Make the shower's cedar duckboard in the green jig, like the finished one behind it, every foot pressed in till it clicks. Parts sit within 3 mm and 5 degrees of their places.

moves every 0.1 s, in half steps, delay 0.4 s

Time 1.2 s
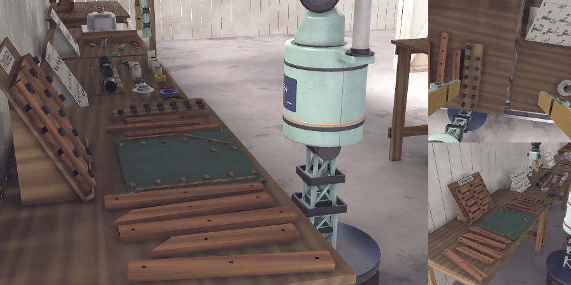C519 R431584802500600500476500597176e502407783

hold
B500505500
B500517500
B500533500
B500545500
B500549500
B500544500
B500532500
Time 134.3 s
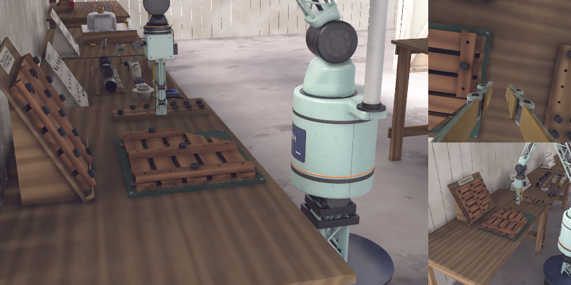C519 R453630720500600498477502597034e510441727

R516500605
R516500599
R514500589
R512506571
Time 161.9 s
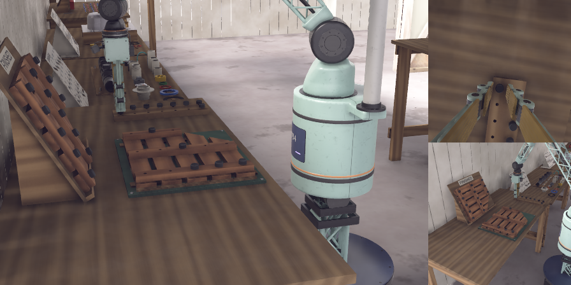C519 R412639754500600500476500597034e484461747

R500500500
hold
hold
hold
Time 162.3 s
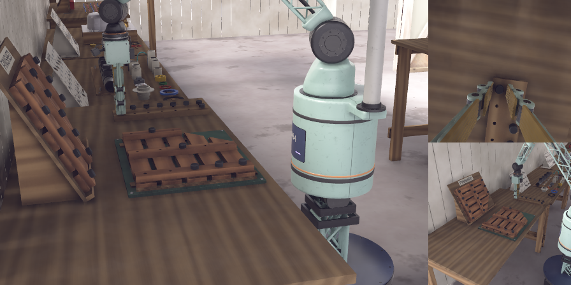C519 R412641754500600500476500597034e483462747

hold
hold
hold
R500490500
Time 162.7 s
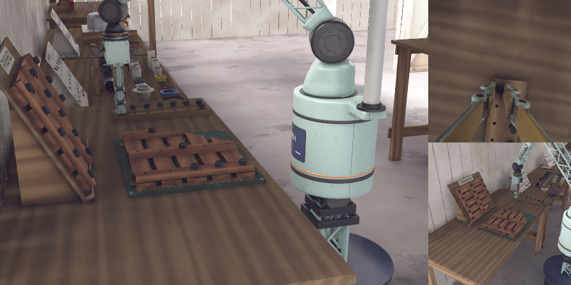C519 R412641754500600500476500597020e483462747

R500478500
R500460500
R500450498
R503444490
R509444479
R516456457
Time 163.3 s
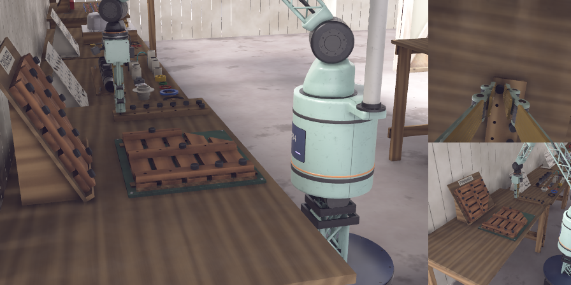C519 R412638754500600500476500597020e486459747

R524468438
R531486415
R537494400
R542500393
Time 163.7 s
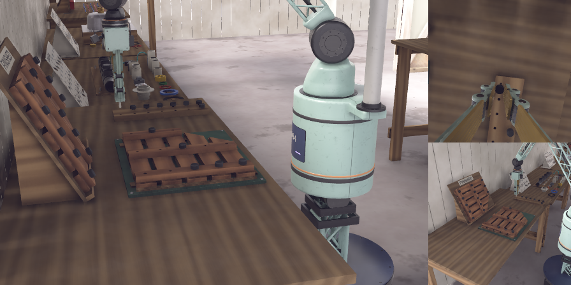C519 R413626751500600500476500597020e493453744

R542502391
R542500391
R542500391
R542500391
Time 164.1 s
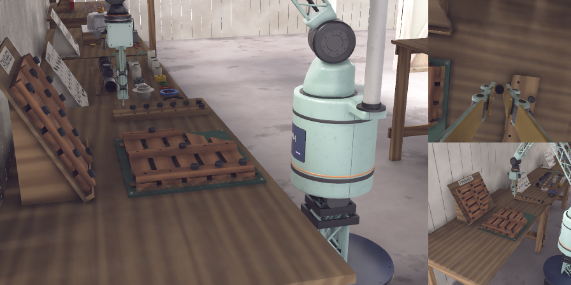C519 R420624733499600501476499597020e498449732

R541500389
R542500391
R540500392
R540500392
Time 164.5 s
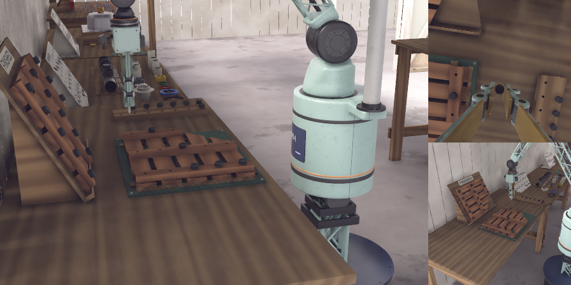C519 R429623711499600502476498597020e503447720

R541500389
R542500391
R542502391
R542502391
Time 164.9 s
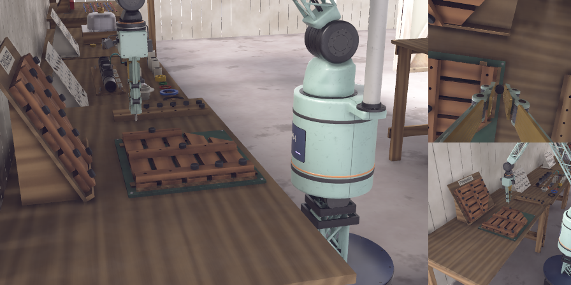C519 R437624689499600502476498597020e507446707

R541500389
R539500390
R539500390
R539500390
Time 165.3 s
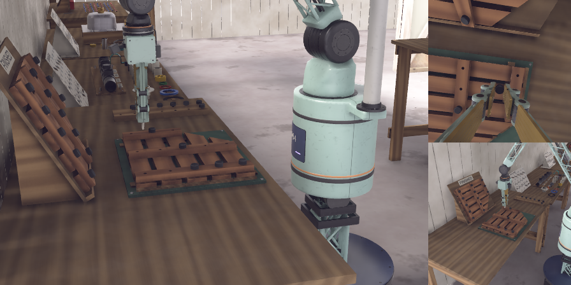C519 R445624666499600502476498597020e512446695

R542500391
R539500390
R539502390
R536502396
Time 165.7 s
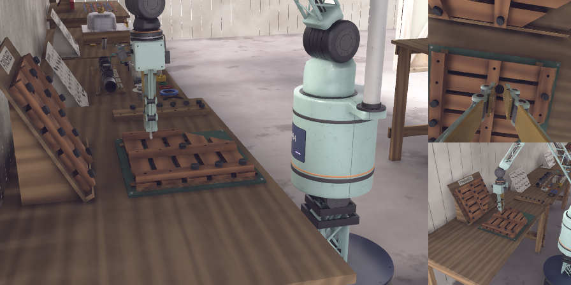C519 R454624644499600502476498597020e517448682

R536502406
R528504422
R522510438
R514516458
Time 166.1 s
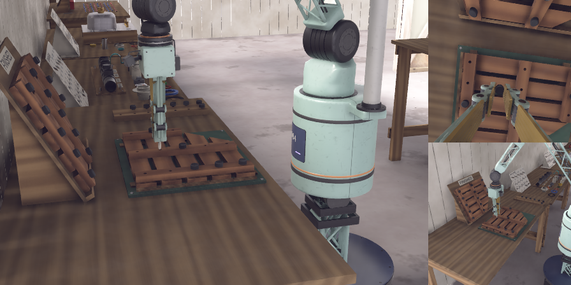C519 R462624622500600502476498597020e521450670

R509520475
R502520488
R499516496
hold
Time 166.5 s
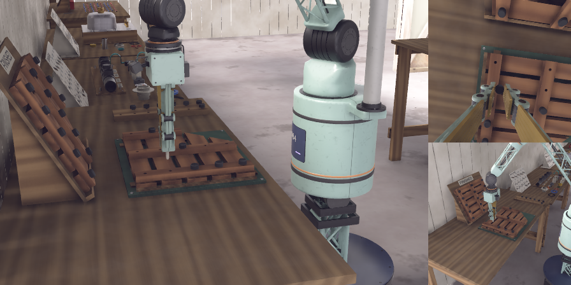C519 R468625607500600501476498597020e524454662

hold
hold
hold
R500508500
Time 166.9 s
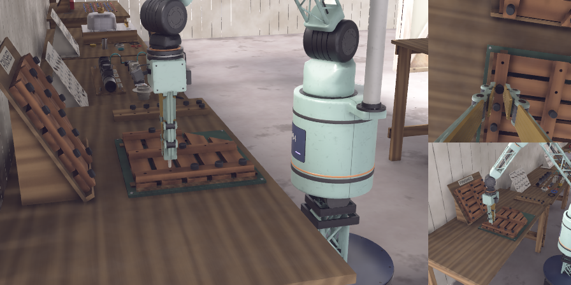C519 R468628604500600500476500597020e522455661

R500514500
R500518500
R502516500
R500520500
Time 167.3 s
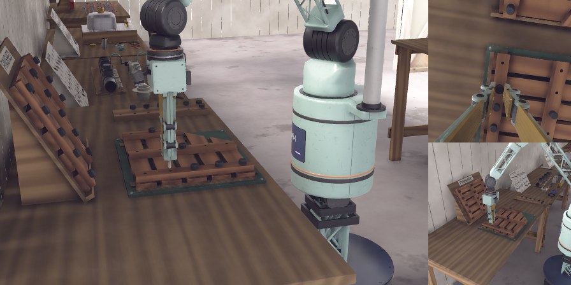C519 R468629604500600500476500597020e522455661

R500526500
R500528500
R500530500
R500528500
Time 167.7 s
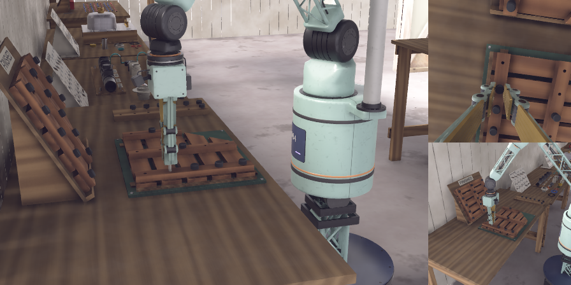C519 R469632604500600500476500597020e521457659

R500534500
R500526500
hold
hold
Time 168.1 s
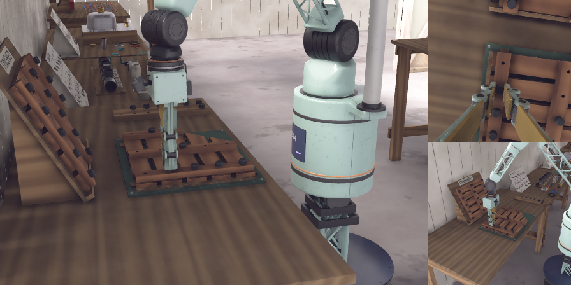C519 R468636605500600500476500597020e519459657

R500512500
R500504500
R500500500
R500496500
hold
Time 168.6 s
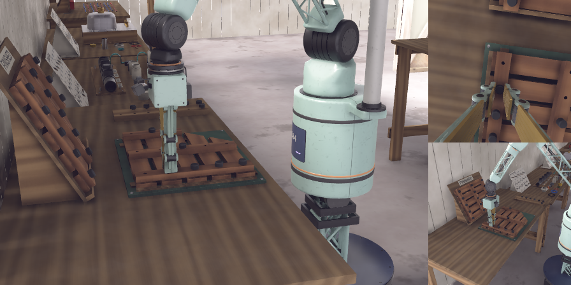C519 R468637604500600500476500597020e519460657

hold
R500498500
R500500500500500500514
hold
R500500500
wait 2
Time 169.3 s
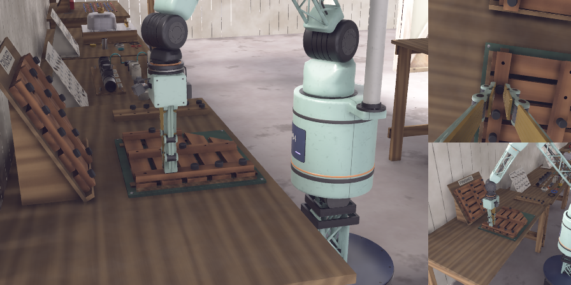C519 R468637605500600500476500597020e519459657

hold
R500494500
R500486502
R501476510
R501470522
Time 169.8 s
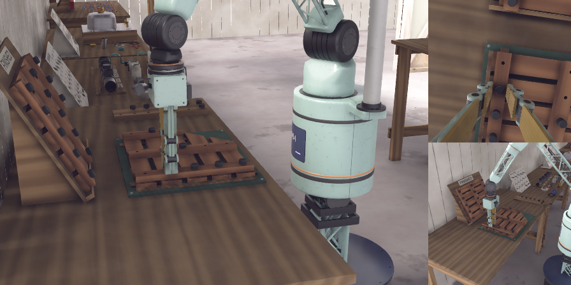C519 R468637605500600500476500597034e519459657

R504472544
R507480564
R508490588
R510496604
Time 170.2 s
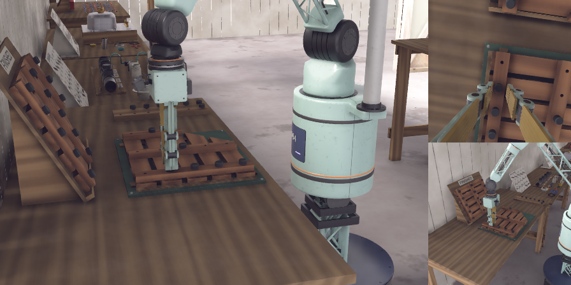C519 R469633607500600500476500597034e521456660

R511500612
R511500613
R509500614
R510500616
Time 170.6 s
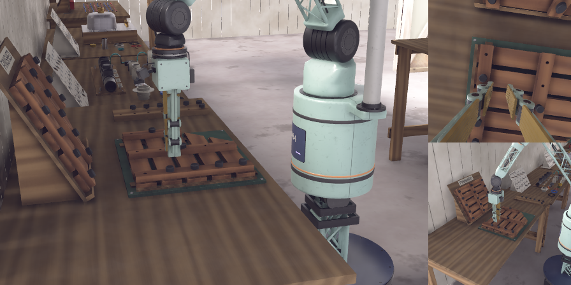C519 R470630623499600499476501597034e522450671

R511500613
R511500613
R511500613
R510500616
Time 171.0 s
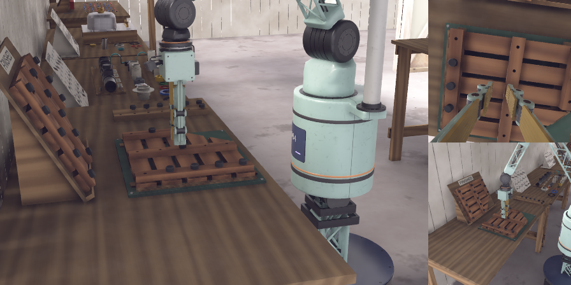C519 R472630646499600498476502597034e522444684

R512500615
R511500613
R511502613
R509500614
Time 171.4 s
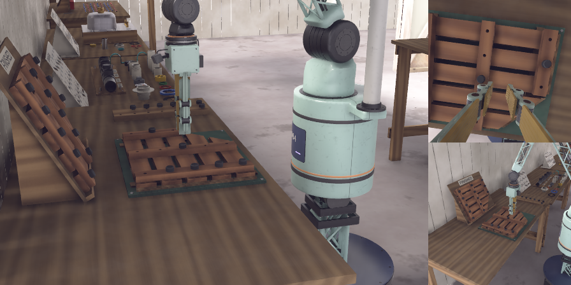C519 R475630670500600498476502597034e522440697

R510500616
R510500616
R509502614
R511500613
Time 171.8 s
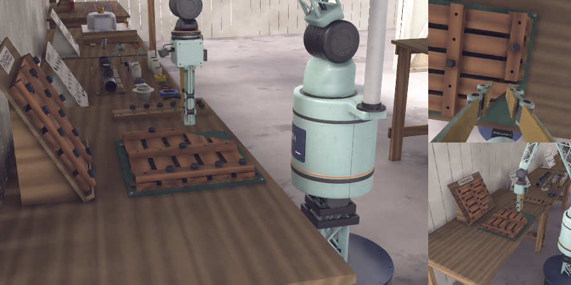C519 R477630693500600497476502597034e522437710

R511500613
R510500616
R510502616
R510502616
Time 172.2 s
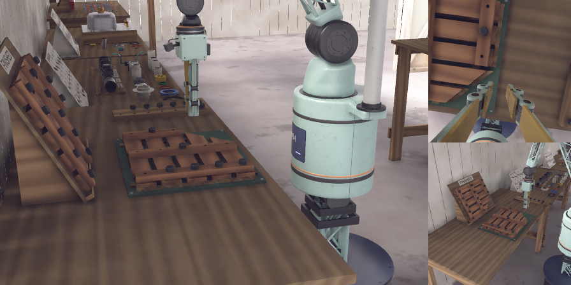C519 R480630716500600497476503597034e522435725

R512500615
R510500616
R511500610
R507502598
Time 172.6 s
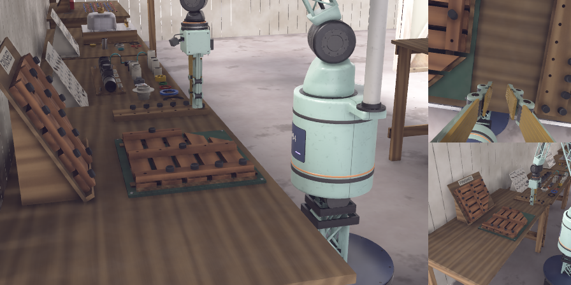C519 R482630739499600497476503597034e522434740

R507506582
R505512566
R504518544
R502520528
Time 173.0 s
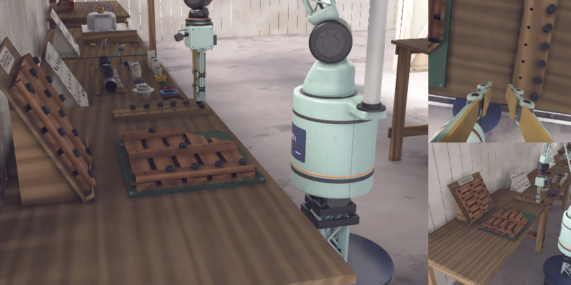C519 R484630761499600497476503597034e524434754

R500518512
R501514504
hold
hold
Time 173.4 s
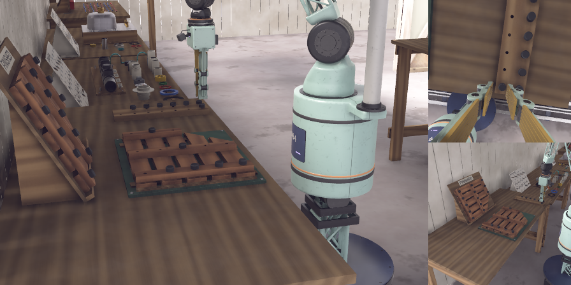C519 R485633771500600498476502597034e522437760

hold
hold
R500514502
R500526502
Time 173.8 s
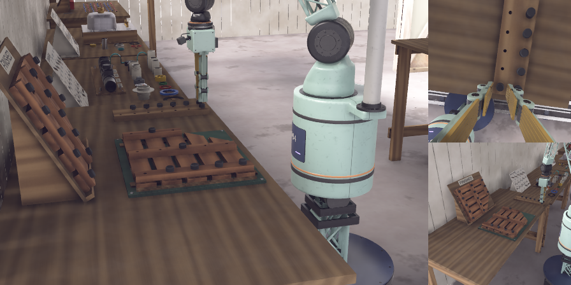C519 R485635772500600499476500597034e520438761

R500530502
R500522500
R500514500
R498508500
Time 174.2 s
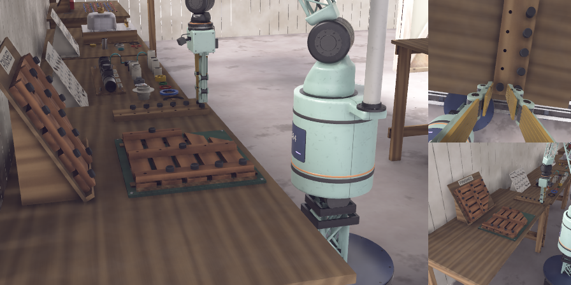C519 R485637772500600500476500597034e517439762

hold
hold
hold
R500500500500500500465
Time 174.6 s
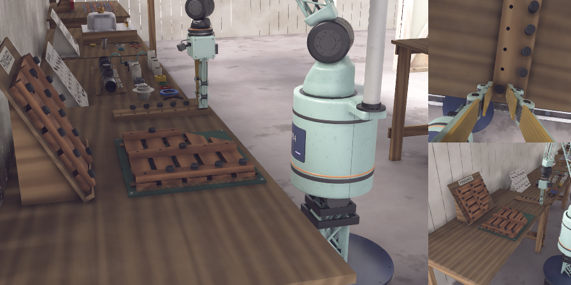C519 R485641772500600500476500597034e513442763

hold
hold
hold
hold
hold
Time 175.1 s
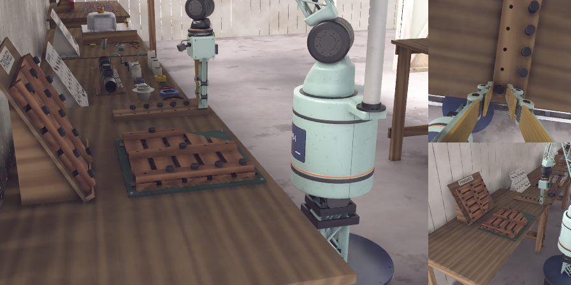C519 R485641772500600500476500597022e513442763

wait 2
R500490500
R500478500
R502460500
R500450498
R499442490
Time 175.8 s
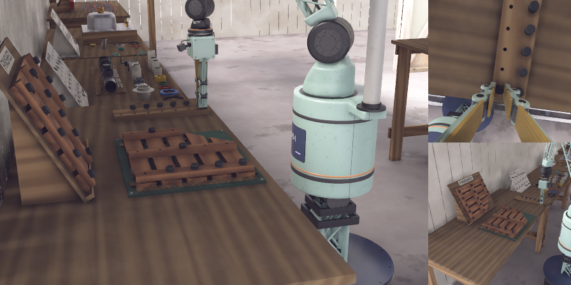C519 R485641772500600500476500597020e514441763

R495446476
R492456453
R487470431
R481484408
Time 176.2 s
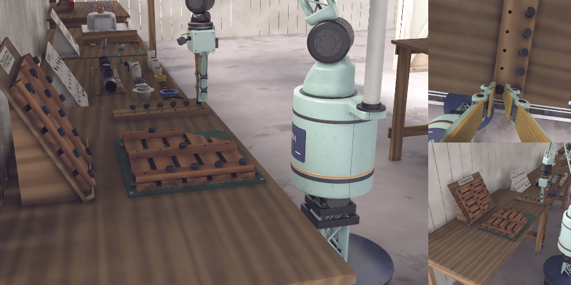C519 R485632772500600500476500597020e524435759

R479496394
R478502384
R480502382
R480500382
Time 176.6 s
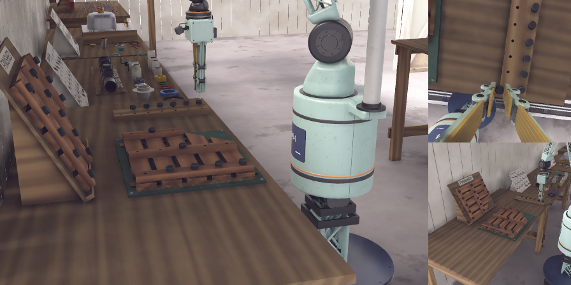C519 R483624761500600501476499597020e530431748

R480500382
R480502382
R478502382
R478502382
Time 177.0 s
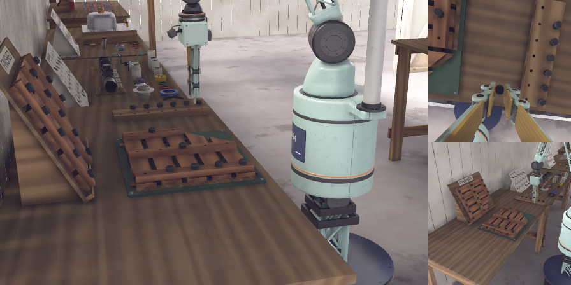C519 R479623738500600503476497597020e528432734

R478502382
R480502380
R478502382
R480502382
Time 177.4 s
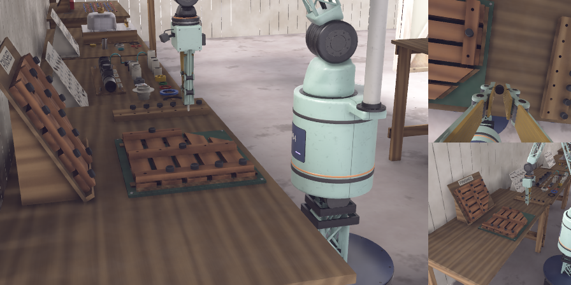C519 R474623714500600503476497597020e526434721

R478502382
R480502382
R478502382
R478500382
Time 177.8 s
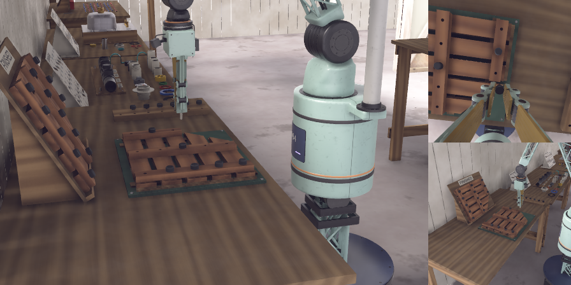C519 R470623691500600503476497597020e524436707

R478502382
R478502382
R478502382
R476502382
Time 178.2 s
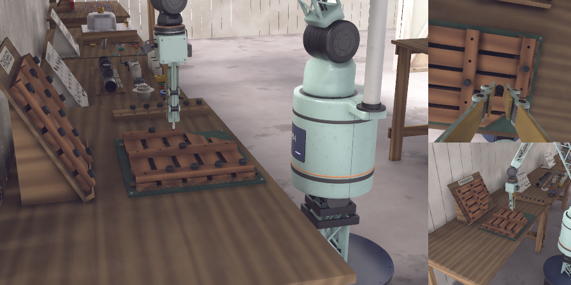C519 R465623667500600502476498597020e522441694

R478502382
R478502382
R478502384
R479504388
